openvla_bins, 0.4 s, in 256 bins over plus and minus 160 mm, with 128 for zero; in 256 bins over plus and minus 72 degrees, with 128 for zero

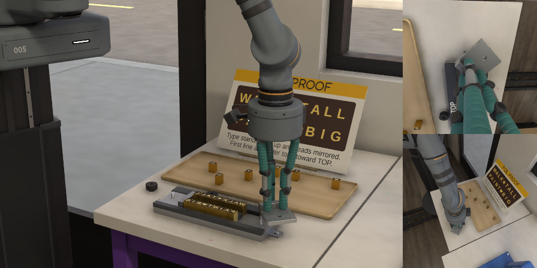R 139 129 1174, 2 94 33, 22 32 -92, 20. Camera 587, -1 -94 -34

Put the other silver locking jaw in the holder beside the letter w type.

95 123 147 127 65 106 24
